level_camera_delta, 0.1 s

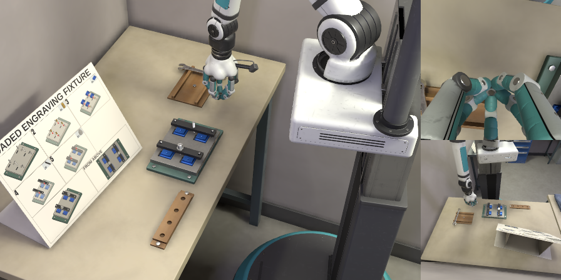R 42 1296 1535, 0 100 0, -92 0 -39, 10, tips 0 -13 145, 13 -4 145, 8 11 145, -7 10 145, -11 -3 145. Base. Camera 1364, 1 70 72, 100 -1 0

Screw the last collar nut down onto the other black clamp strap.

R481486468499450500490t500506497i491503495m495492495r505493495l510503494 B500500500
